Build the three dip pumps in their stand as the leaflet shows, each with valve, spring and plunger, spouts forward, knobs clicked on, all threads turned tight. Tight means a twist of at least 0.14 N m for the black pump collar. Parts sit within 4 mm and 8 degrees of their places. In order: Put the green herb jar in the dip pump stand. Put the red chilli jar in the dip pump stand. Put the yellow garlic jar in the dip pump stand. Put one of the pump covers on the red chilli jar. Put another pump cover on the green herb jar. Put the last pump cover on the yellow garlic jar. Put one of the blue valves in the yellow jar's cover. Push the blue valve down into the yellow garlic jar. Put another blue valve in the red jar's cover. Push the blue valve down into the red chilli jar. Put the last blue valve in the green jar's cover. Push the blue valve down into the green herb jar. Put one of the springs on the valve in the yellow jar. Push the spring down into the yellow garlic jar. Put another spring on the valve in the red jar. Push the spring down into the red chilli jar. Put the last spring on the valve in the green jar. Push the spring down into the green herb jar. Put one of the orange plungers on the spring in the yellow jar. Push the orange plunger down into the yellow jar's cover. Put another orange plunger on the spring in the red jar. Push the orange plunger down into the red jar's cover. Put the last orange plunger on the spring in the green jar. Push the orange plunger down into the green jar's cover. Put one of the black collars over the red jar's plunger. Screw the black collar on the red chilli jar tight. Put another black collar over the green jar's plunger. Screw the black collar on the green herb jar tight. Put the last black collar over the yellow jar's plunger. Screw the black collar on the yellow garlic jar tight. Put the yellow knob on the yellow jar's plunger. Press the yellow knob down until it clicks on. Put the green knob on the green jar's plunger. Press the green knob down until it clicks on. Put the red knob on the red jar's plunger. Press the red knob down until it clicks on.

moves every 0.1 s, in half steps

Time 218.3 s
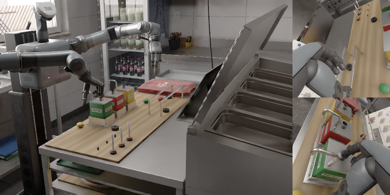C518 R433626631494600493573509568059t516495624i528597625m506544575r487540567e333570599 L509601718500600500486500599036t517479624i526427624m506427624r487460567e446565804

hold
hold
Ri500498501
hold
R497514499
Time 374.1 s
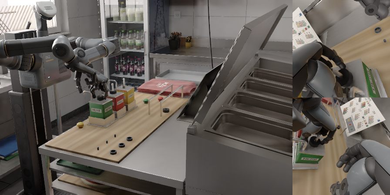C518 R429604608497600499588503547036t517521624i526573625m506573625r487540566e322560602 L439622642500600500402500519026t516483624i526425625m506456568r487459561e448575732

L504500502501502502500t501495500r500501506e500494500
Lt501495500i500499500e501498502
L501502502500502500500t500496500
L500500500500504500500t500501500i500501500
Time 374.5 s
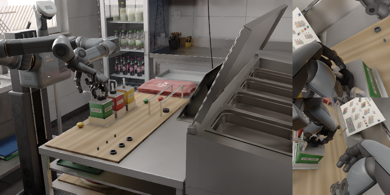C518 R429604608497600499588503547036t517521624i526573625m506573625r487540566e322559602 L439622642500600500402500520020t517478624i526426625m506457575r487460567e449574733

L501500502500516500500t500497499i499506499m500500499r500500499
L503500501500534500500t501492498i499511498m500500497r500500497
L504502500500568500500t501489498i499512498
L503502498499596503500t501489498m500500497r500500497e531500579
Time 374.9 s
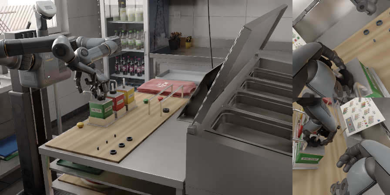C518 R429604608497600499588503547036t517521624i526573625m506573625r487540566e322559602 L440623642500600500411500547018t517478623i526430624m506457572r487460564e452574739

L503500498499608503500t501488498m500500497r500500497
L503500498501610502500m500500497r500500497
L503502498501606502500m500500497r500500497
L503502498499600503500m500500497r500500497e507496533
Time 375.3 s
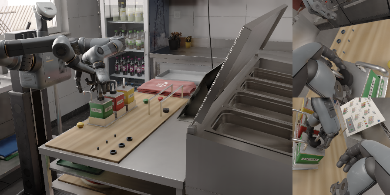C518 R429604609497600499588503547036t517521624i526573625m506573625r487540566e322560602 L440622642500600501472499596018t517477623i526430625m506456569r487460561e456576753

L504502495499596503500
L502502496499594503500m500500497r500499498
L500502496499594503500
L500502496499596503500
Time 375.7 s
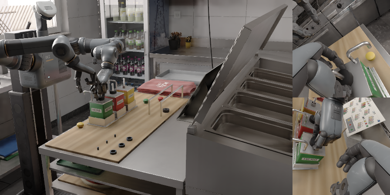C518 R429604609497600499588503547036t517521624i526573625m506573625r487540566e322560602 L440622641501600500541499591018t517477623i526430625m506456566r487459558e456578751

L498502497499592503500m500499498r500499499
L495502496499556503500e486508455
L496502498501520502500
hold
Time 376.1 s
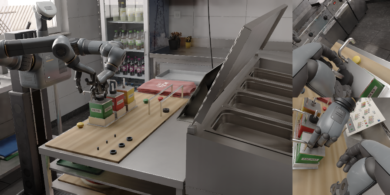C518 R429604608497600499588503547036t517521624i526573625m506573625r487540566e322560602 L440622641500600500575500566018t517477623i526430625m506455564r487458557e453581743

hold
Lt500492499i499507499r500499499
L501502497500496500500t500498500i500502500r500500499
L499500498500482500500t500501500i500499500r500501500
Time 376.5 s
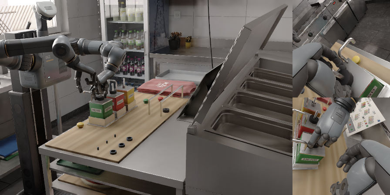C518 R429604609497600499588503547036t517521624i526573625m506573625r487540566e322560602 L440622641500600500575500567019t517478624i526430625m506455564r486457557e453581743

L502502499500466500500t500501500i500499500r500501501
L503502501502440499500t500502500i500498500r500500501
L504502502502418499500t500502500i500498500
L502500503499410498500t500504500i500496500
